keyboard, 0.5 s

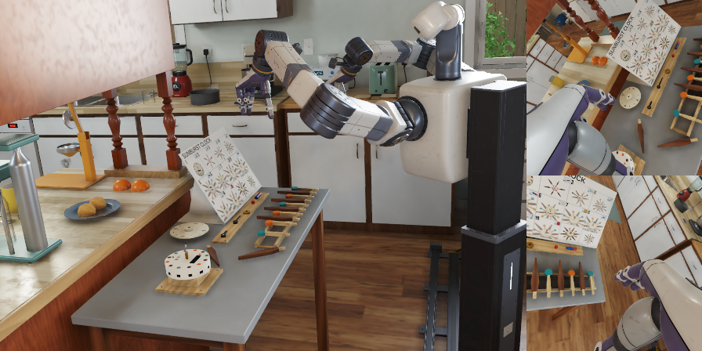R 223 403 1998, 0 100 0, -60 0 80, 96, tips 15 -12 123, 21 106 124, 4 106 125, -13 107 122, -28 104 102. L -39 325 1625, 0 100 0, 60 0 -80, 96, tips 15 12 123, 24 -105 124, 6 -106 125, -10 -40 66, -21 -39 60. Base. Camera 1593, -2 30 95, 100 8 0

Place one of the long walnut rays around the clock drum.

L> a62 f67 w5 i1 q19 l8
